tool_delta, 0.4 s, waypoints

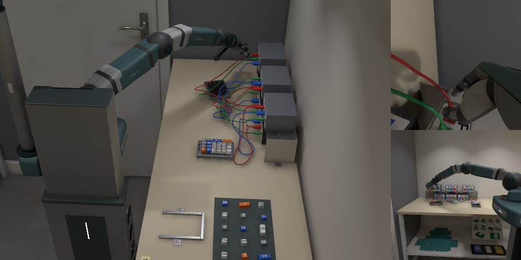R 242 1040 1957, 76 65 5, -6 -2 100, 14, tips 15 27 124, 15 67 125, 7 44 74. Base. Camera 1184, 0 60 80, 100 0 0

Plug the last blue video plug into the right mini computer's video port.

R499499499500500500492t500506500i500495500m500500500 B500500500
